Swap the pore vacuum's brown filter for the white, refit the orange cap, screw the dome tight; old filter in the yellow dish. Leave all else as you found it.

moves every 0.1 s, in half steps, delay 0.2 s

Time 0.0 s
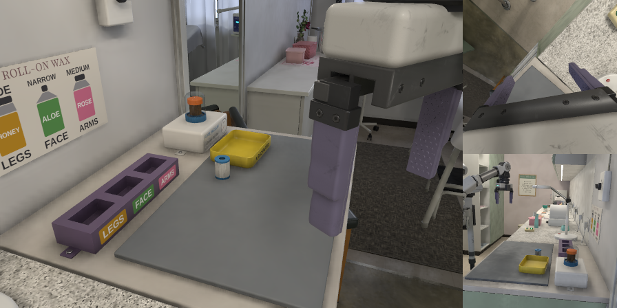C526 R527535306500600500420500440110e597520342

hold
R500502500
Re503494504
Re505488507
Re506482510
Re508480511
Re508478511
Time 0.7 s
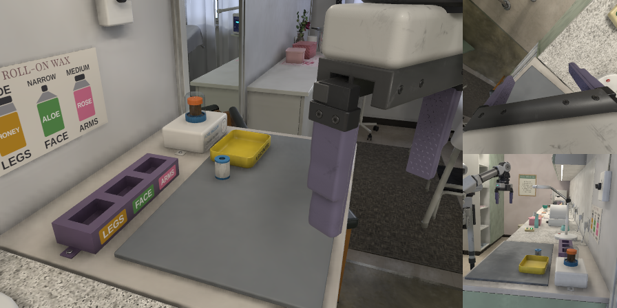C526 R527535306500600500420500440110e598519343

Re505480512
R500500500e504482511
R500498500e504486506
Re503492504
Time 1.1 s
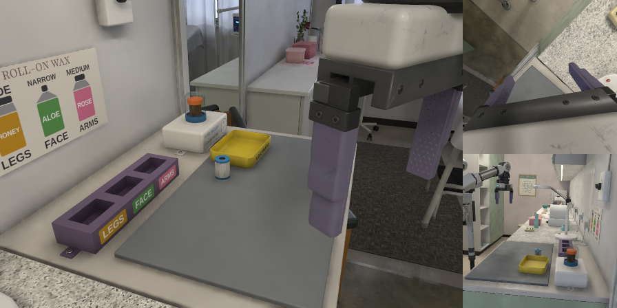C526 R527535306500600500420500440110e599515345

hold
hold
hold
B501499500
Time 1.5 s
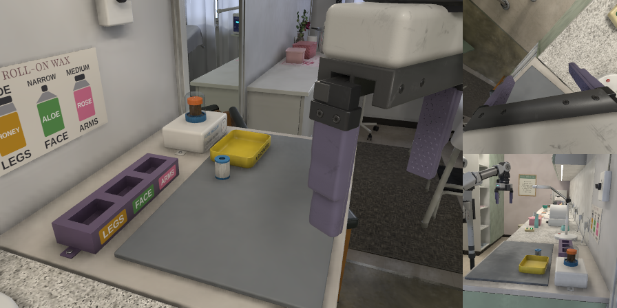C526 R527535306500600500420500440110e599513346

B503497501
B505493503
B509488505
B512484506
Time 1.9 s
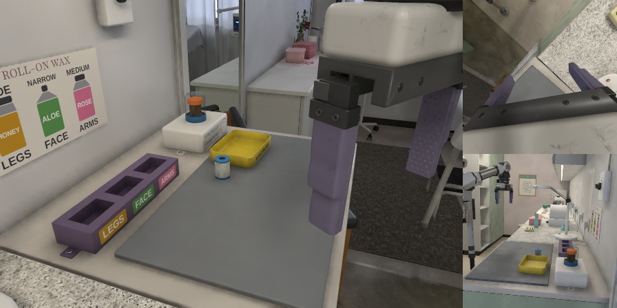C526 R527535307500600500420500440110e599513347

B515480507
B518476508
B521473510
B524470511
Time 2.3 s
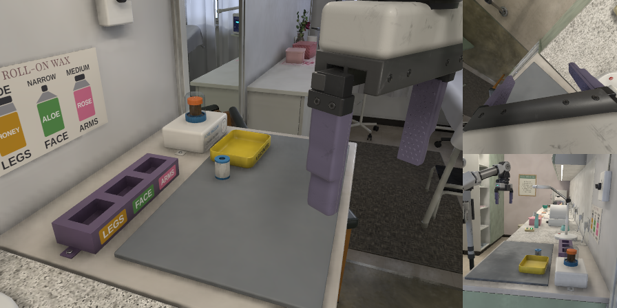C526 R528535313500600500421500439110e599513353

B526467512
B528463513
B530461514
B532459515
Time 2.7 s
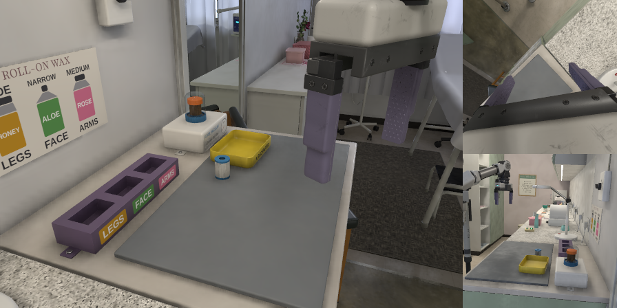C526 R529535324500600500423500436110e599513366

B533457516
B534455517
B536454517
B537453517
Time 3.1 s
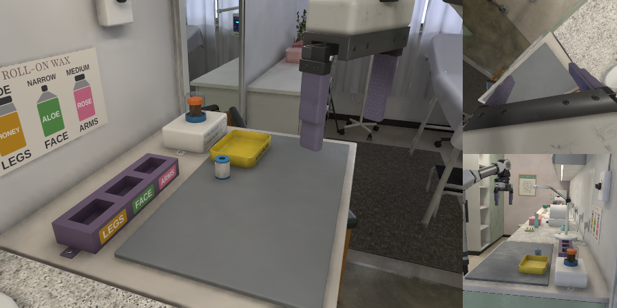C526 R531535340500600500426500433110e599513384

B537452517
B537452517
B537452517
B537453517
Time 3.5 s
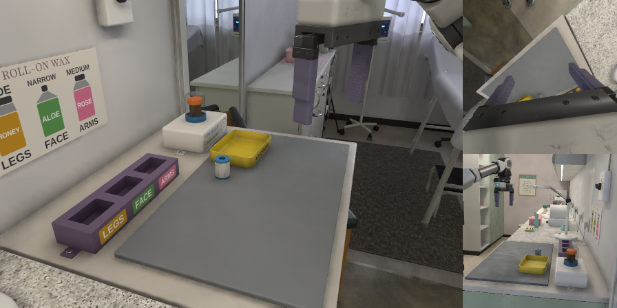C526 R531535358500600500429500429110e597513405

B536454517
B535455517
B534456516
B532458515
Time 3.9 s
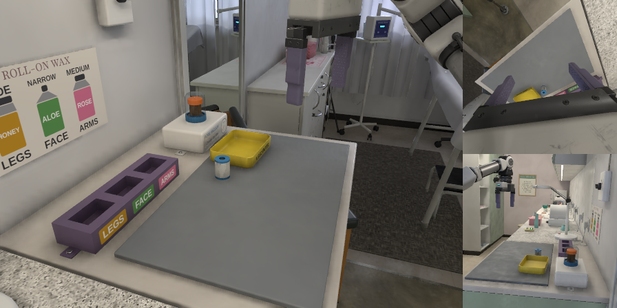C526 R531535376500600500433500426110e595513426

B531460514
B529463514
B527466513
B524469512
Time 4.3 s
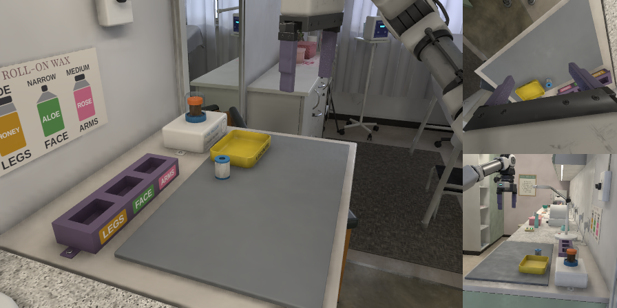C526 R530535392500600500436500423110e592513445

B521472510
B518475509
B516479507
B513483506
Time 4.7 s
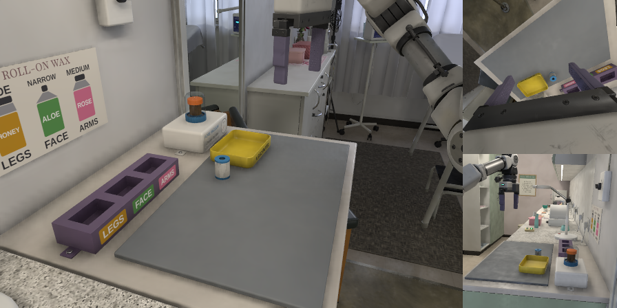C526 R529535403500600500438500421110e589513459

B510487505
B507491503
hold
hold
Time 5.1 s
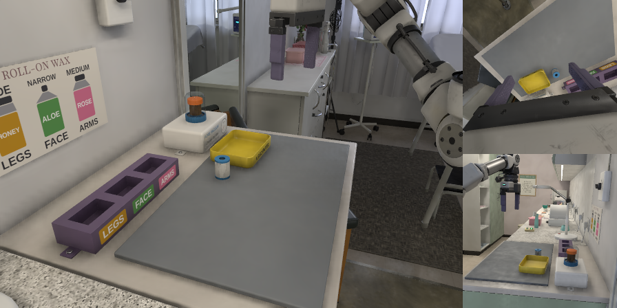C526 R529535409500600500439500420110e587513467

hold
hold
hold
hold
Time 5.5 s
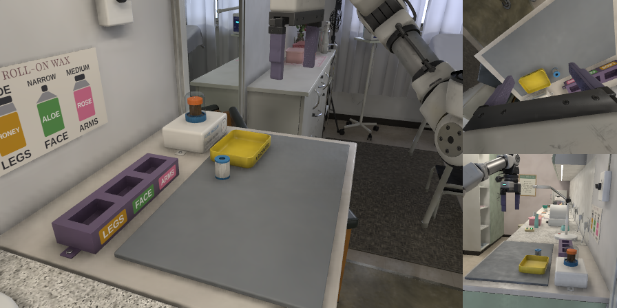C526 R528535410500600500440500420110e587513468

hold
R495500506500524500500
R488502514500552500500
R480504526500584500500e516486495
R472506533500604500500e501502503
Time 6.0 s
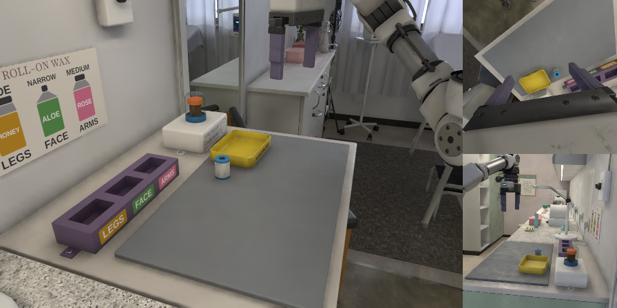C526 R528535410500600500436500423110e587512468

R463510544500614500500e499502502
R457510550500616500500e500500500
R457508557500618500500e492508503
R455510556500618500500e490506502
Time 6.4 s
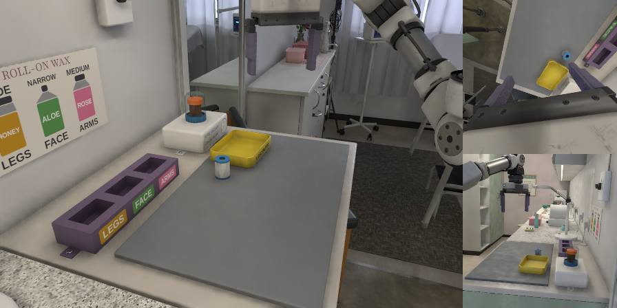C526 R523536416500600500402500479110e589511468

R454512558500616500500e487506500
R456510554502616501500e485506499
R456510554502616501500e483506498
R453512555500616500500e478510500
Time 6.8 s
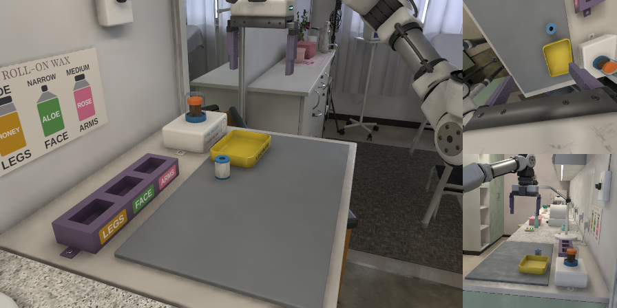C526 R514538427500600500417501556110e588512468

R455512556500616500500e480502495
R455512556500618500500e478504496
R456510554503618499500e477502493
R453512555502616501500e472504493
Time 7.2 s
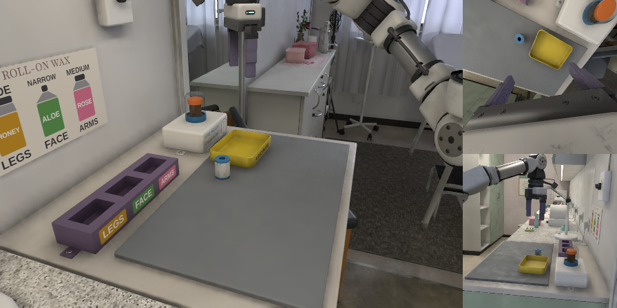C526 R504540438500600499483501599110e584513467

R453512555502616501500e470510494
R455512556502616501500e471506490
R456514554500616500500e471498486
R456514554502616501500e471492481
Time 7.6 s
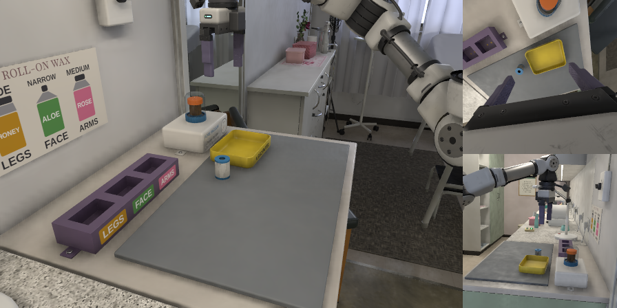C526 R495542449500600499560500580110e578514466

R456514554502618501500
R456514554502618501500
R456516554500616500500
R456518552502616501500
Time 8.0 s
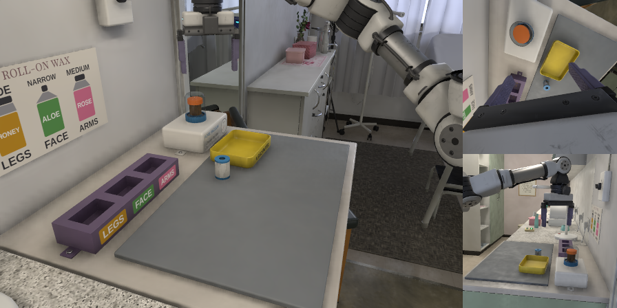C526 R486545460500600500599500512110e572514463

R462518546502616501500
R468518538502614501500
R479516525500596500500
R488514516500574500500
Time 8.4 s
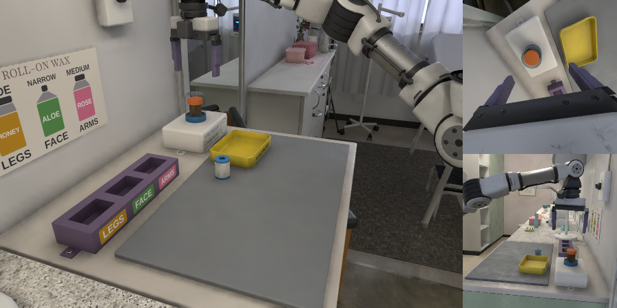C526 R477548470500600500577500436110e563515458

R495508506502542501500
hold
R500500500
hold
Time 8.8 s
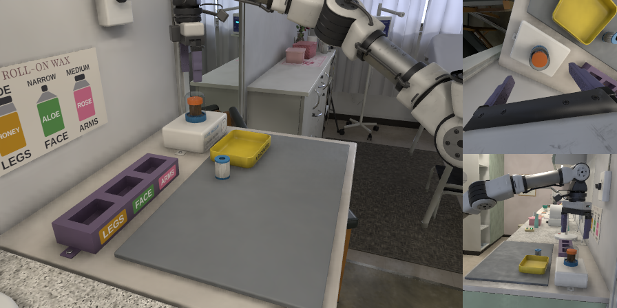C526 R474551474500600500534500406110e559517456

hold
R503516499500502500466
R504534500500504500500
R507554504498508499500
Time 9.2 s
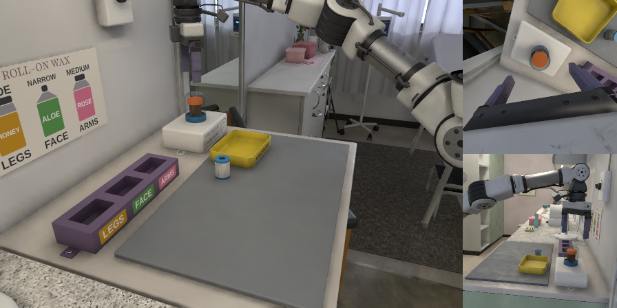C526 R474551474500600501533501406110e559516456

R507564504498510499500
R505572503500510500500
R502574501500510500500
R500572500499510502500
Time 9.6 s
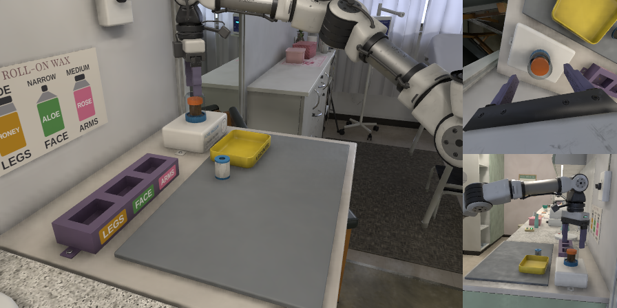C526 R475562474500600500527500404084e563519460

R500566500499510502500
R503552499500510500500
R501534498500508500500
R500516500
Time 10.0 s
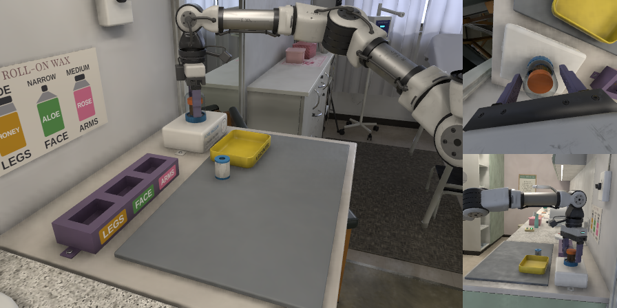C526 R475576475499600500521500402076e565523464

hold
hold
R500500500500500500460
R500500500500500500460
R500500500500500500460
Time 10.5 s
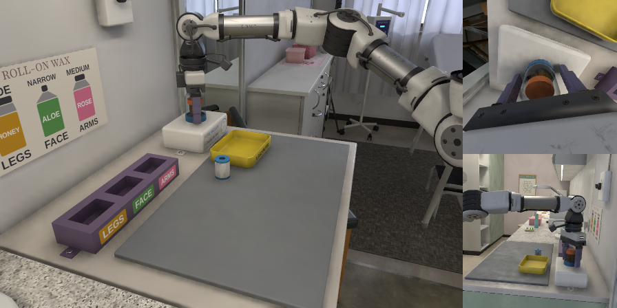C526 R476579474499600500518500402076e566524465

R500500500500500500460
R500500500500500500460
R500500500500500500490
R500500500500500500490
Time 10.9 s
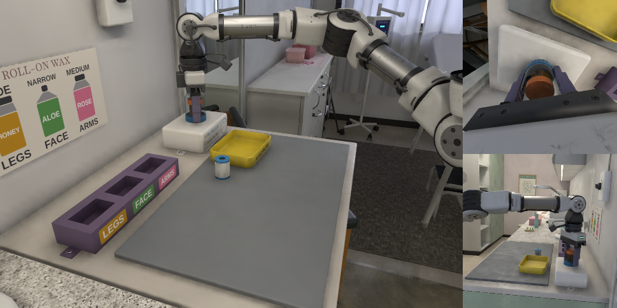C526 R476579474499600500518500402055e566524465

R500500500500500500490
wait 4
R500500500500476500500
R500500500500450500500
R500500500500418500500
R500500500500398500500
R500500500500388500500
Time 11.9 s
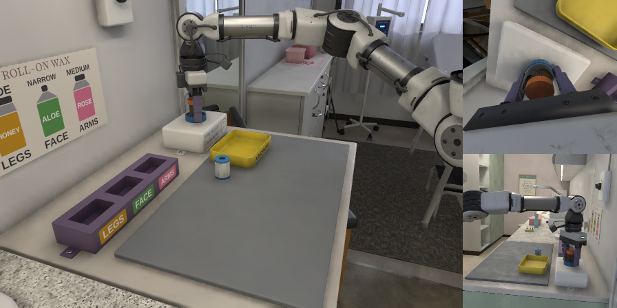C526 R476579474499600500532500405055e566525465

R500500500501386498500
R500500500501386498500
R500500500501386498500
R500500500501386498500
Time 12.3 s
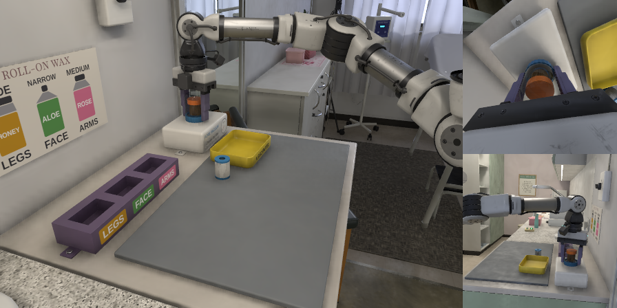C526 R476579474499600500587500451055e565528467

R500500500501386498500
R500500500501386498500
R500500500501388498500
R500500500501388498500
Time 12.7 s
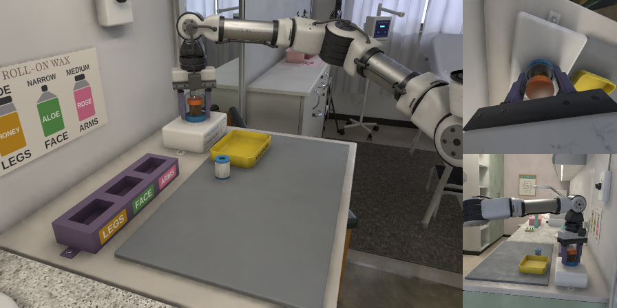C526 R476579474500600499596501527055e565531468

R500500500501386498500
R500500500501386498500
R500502500501386498500
R500502500501386498500
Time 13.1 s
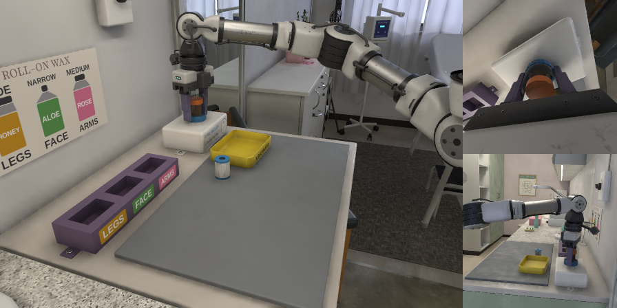C526 R476579475500600499550501586055e565533469

R500502500501386498500
R500502500500386500500
R500502500500386500500
R500502500500386500500
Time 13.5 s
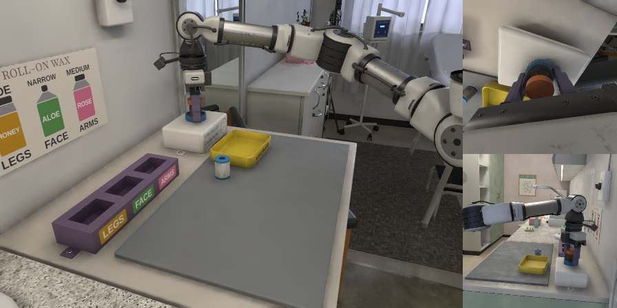C526 R476578475500600500475500597055e564536469

R498502499500386500500
R498502499500386500500
R498502499500386500500
R498502499500386500500
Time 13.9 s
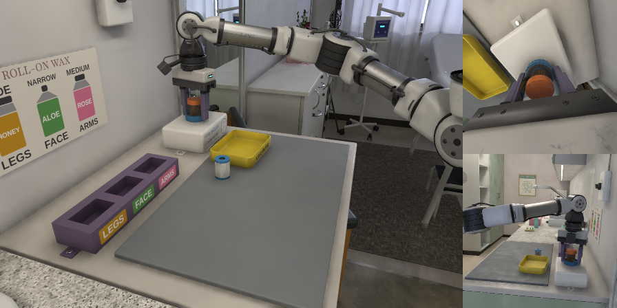C526 R476578475500600500414500551055e564537470

R498502499500386500500
R498502499500386500500
R498502499500386500500
R498502499500386500500
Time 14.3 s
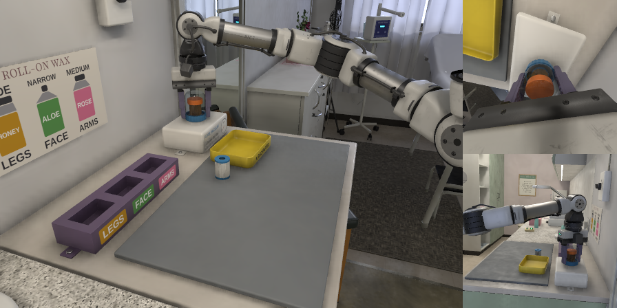C526 R476578475500600500403500475055e564539470

R498502499500390500500
R498502499500410500500
R498502499500436500511
R498502499500466500500
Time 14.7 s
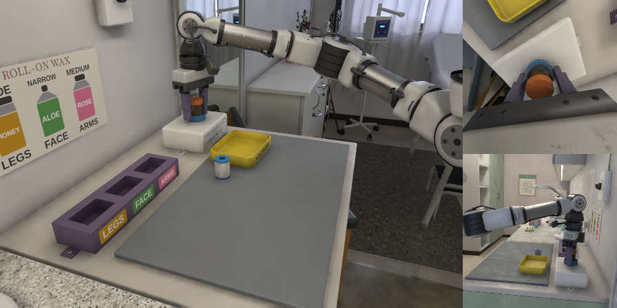C526 R476578475500600500448500414055e564540470

hold
hold
R500500500500504500500
R502500501500524500500
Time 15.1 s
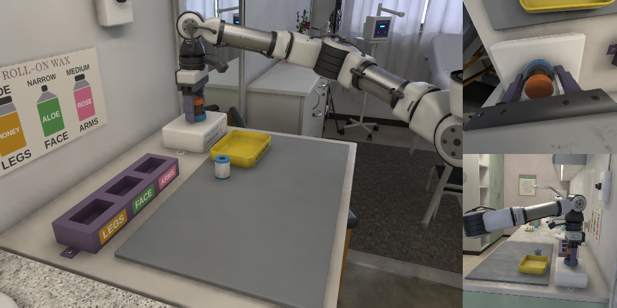C526 R475578474499600500476500403066e563541470

R500500500500548500500
R500500500500578500500
R500500500500598500500
R500500500500610500500
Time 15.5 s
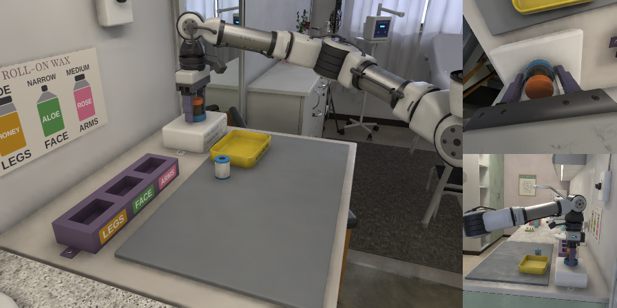C526 R475578475500600500461500408066e564540470

R500500500500612500500
R500500500500614500500
R500500500500614500500
R500500500502614501500
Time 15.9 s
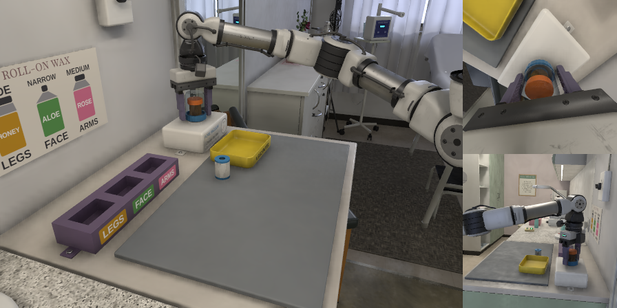C526 R475578475500600500410500456066e564539470

R500500500500612500500
R500500500500612500500
R500500500500612500500
R500500500502612501500
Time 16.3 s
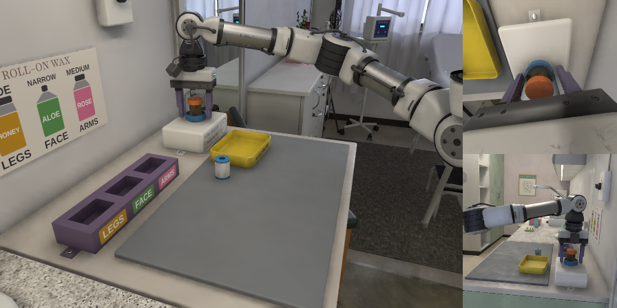C526 R475578474500600500405500532066e564537469

R500498500502614501500
R502498501500614500500
R500500500500612500500
R500502500500612500500
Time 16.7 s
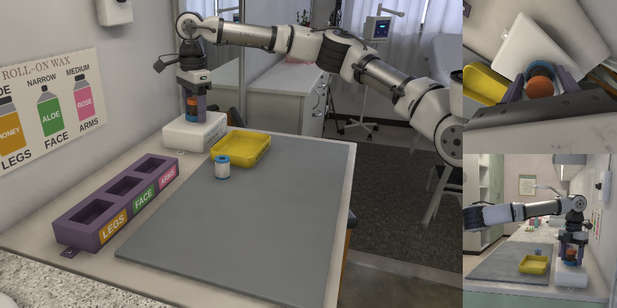C526 R475578475500600500455500589066e564535469

R500500500502612501500
R500500500500614500500
R500500500500614500500
R500500500500614500500
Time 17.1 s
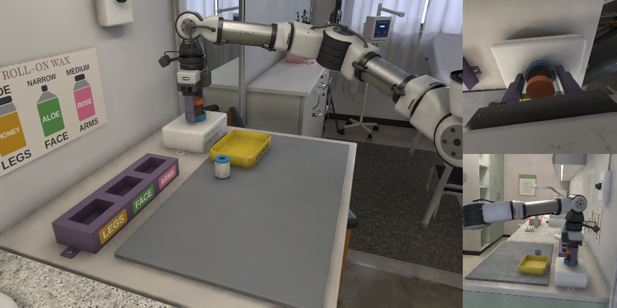C526 R475578475500600500530500595066e564533468

R500500500502612501500
R500498500502612501500
R500500500500612500500e501496498
R500500500500612500500
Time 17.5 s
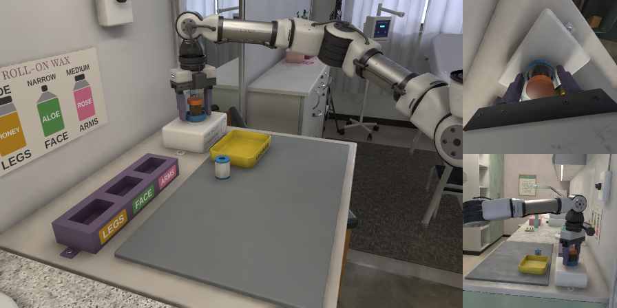C526 R475578475500600500589500546066e565531468

R500500500500614500500
R500498500500614500500
R500500500500612500500
R500500500500612500500
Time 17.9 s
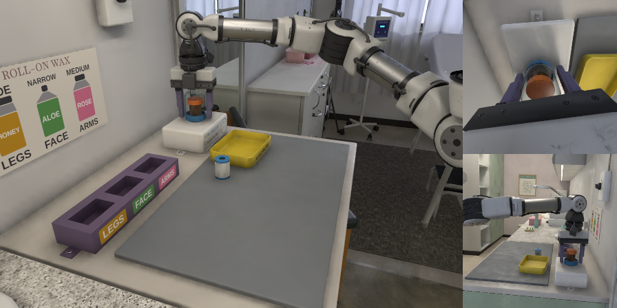C526 R475578475500600500596500471066e565529467

R500500500502608501500
R500498500502590501500
R500500500500564500500
R500500500500534500500
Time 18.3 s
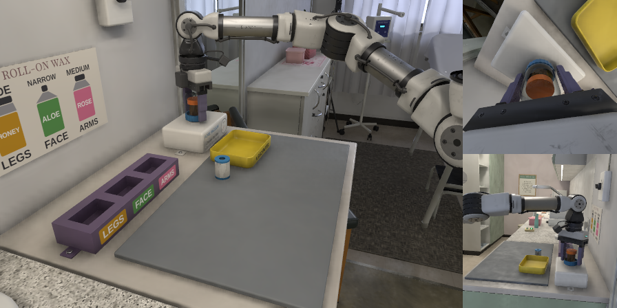C526 R475578475500600500549500413066e565526466

hold
R500500500500502500500
R500500500500500500460
R500500500500500500460
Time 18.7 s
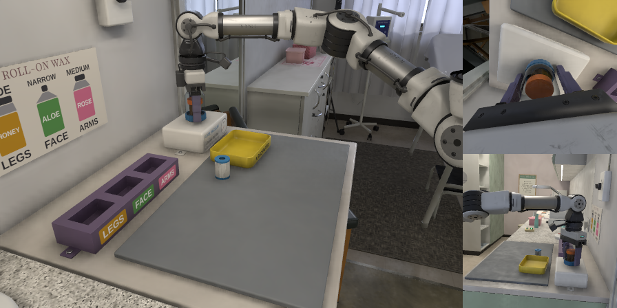C526 R475578474500600500521500402066e565525465

R500500500500500500460
R500500500500500500460
R500500500500500500490
R500500500500500500490
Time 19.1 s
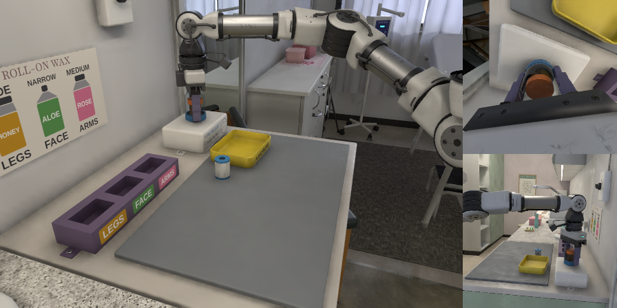C526 R475578474500600500520500402055e565525465

R500500500500500500490
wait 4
R500500500500476500500
R500500500500450500500
R500500500500420500500
R500500500500400500500
R500500500498390499500
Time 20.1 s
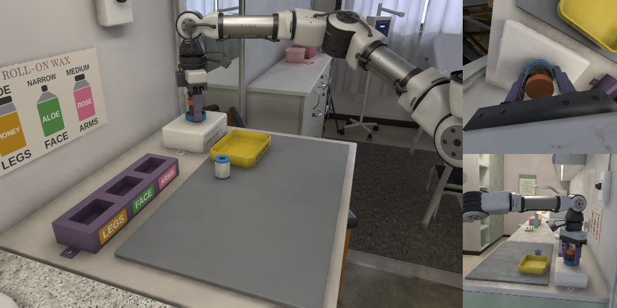C526 R475578474500600500535500406054e565525465

R500500500498388499500
R500500500498386499500
R500500500498386499500
R500500500498388499500
